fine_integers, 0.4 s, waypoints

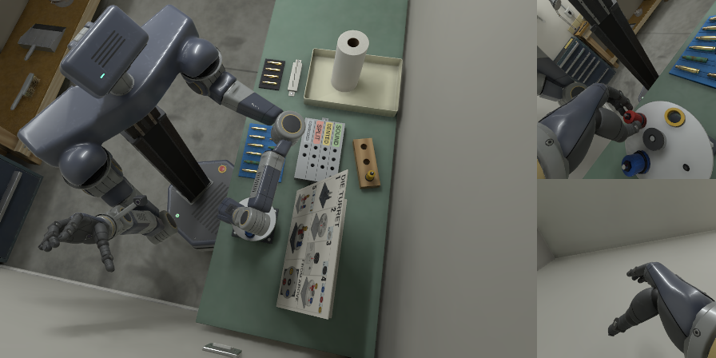R 350 -304 616, 82 -26 50, -52 -1 85, 96, tips 15 -12 123, 21 106 124, 4 106 125, -13 107 122, -28 104 102. L 371 -18 112, 0 0 -100, 99 12 0, 24, tips 25 -27 124, 24 -67 126, 5 -64 124, -10 -42 56, -22 -42 51. Base. Camera 700 -117 1271, -26 21 -94, 75 66 -6
35034,-30414,61647,9624,5922,12930,9600,1495,-1207,12305,2111,10567,12423,395,10634,12532,-1254,10671,12162,-2814,10437,10222,37107,-1826,11179,-20793,-23507,-27,2380,2541,-2711,12425,2414,-6741,12587,476,-6440,12449,-956,-4160,5623,-2219,-4161,5149,0,0,0

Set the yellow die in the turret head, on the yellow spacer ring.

35022,-30406,61651,9627,5921,12929,9600,1492,-1200,12307,2112,10562,12425,393,10631,12533,-1256,10666,12164,-2815,10434,10224,37092,-1818,14984,-17496,-26077,-75,3209,1505,-2377,12428,2412,-7081,12584,652,-6990,12534,-957,-4001,6580,-2097,-3907,5870,5,-12,1
